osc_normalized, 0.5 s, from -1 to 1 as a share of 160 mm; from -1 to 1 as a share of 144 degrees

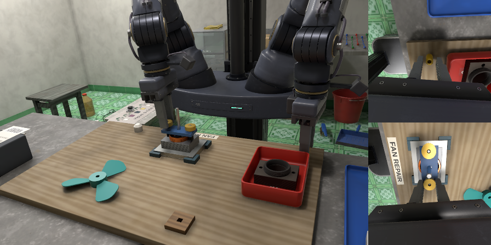R 458 -34 97, 0 8 -100, 100 7 1, 25. L 399 292 48, 0 0 -100, 99 -12 0, 28. Base. Camera 1042 336 386, -80 -44 -40, -44 89 -9

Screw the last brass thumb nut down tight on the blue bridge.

[0.001, 0.000, 0.005, 0.001, 0.006, -0.094, 0.35, -0.001, -0.003, -0.013, 0.000, 0.001, 0.000, 1.00, 0.000, 0.000, 0.000]
